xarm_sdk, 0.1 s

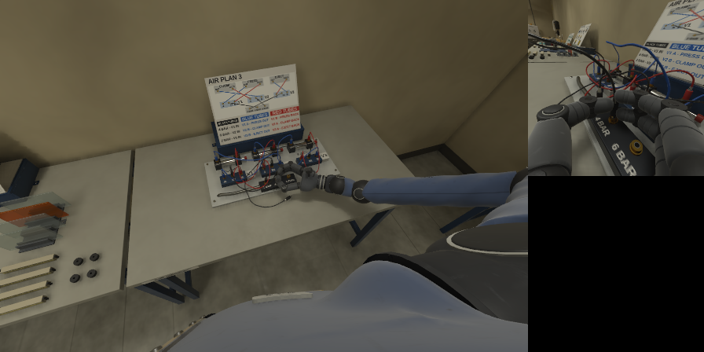R 664 -248 59, 57 81 -15, 82 -57 5, 2, tips 0 -15 160, 15 7 161, -15 11 162. Base. Head -16 53. Camera 125 -30 830, 57 -17 -80, -28 -96 0
arm.set_servo_cartesian([663.9, -247.7, 59.4, 161.9, -81.0, 73.0])
arm.set_gripper_position(10)
arm.move_thumb(0.0, -15.3, 159.8)
arm.move_index(15.2, 6.9, 161.0)
arm.move_middle(-15.2, 11.1, 161.7)
base.move(0.0, 0.0, 0.0)
head.move(-16.5, 53.2)

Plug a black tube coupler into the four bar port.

arm.set_servo_cartesian([663.5, -247.2, 52.6, 162.8, -80.9, 72.2])
arm.set_gripper_position(0)
arm.move_thumb(0.0, -0.8, 150.3)
arm.move_index(15.2, -4.6, 153.5)
arm.move_middle(-15.2, -1.9, 154.1)
head.move(-16.4, 53.2)
